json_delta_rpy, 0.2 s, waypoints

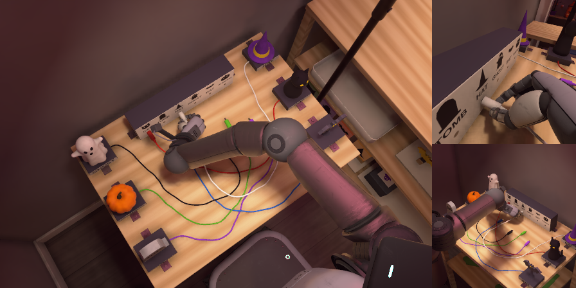R 615 -88 35, 64 -3 -77, -5 -100 0, 2, tips 12 29 104, 13 49 106, 6 38 53, -9 36 47. Base. Camera 270 95 1064, 21 -19 -96, -63 -77 1

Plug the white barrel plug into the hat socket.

{"arm": {"position": {"x": 8.6, "y": 0.8, "z": 0.7}, "rotation": {"roll": -0.3, "pitch": -0.4, "yaw": 4.5}, "grip": 0.00, "thumb": {"thumb_x": 4.4, "thumb_y": 24.6, "thumb_z": -10.8}, "index": {"index_x": 5.0, "index_y": -27.0, "index_z": -13.0}, "middle": {"middle_x": -0.1, "middle_y": -0.3, "middle_z": 0.2}, "ring": {"ring_x": 0.0, "ring_y": -0.7, "ring_z": 0.2}}, "base": {"forward": 0.2, "left": 0.1, "turn_left": 0.0}}
